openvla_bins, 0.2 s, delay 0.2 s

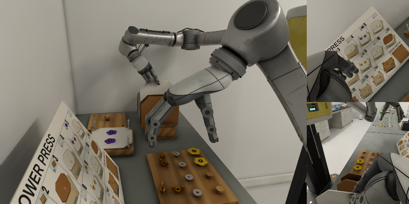R 17 -95 947, 55 75 37, 18 33 -93, 0, tips 18 45 134, 19 57 135, 7 47 76, -11 44 68. L 60 68 402, -1 94 33, 100 0 5, 104, tips 9 10 133, 25 -112 135, 6 -113 135, -11 -113 131. Base. Camera 454, 2 -94 -33

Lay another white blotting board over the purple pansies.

146 97 117 128 128 128 0 128 128 128 128 128 128 128 128 126 128 129 126 128 128 128 128 128 128 255 128 128 128 128 128 128 128 128 128 128 128 128 128 128 128
